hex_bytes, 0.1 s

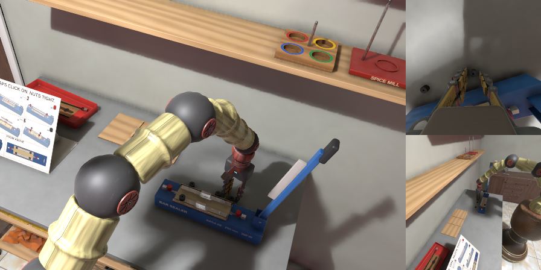R 208 1042 809, -1 100 0, 78 0 -63, 33. Base. Camera 1081, 6 68 73, 100 -9 0

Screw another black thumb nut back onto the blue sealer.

80180683D800800800EE4800800800
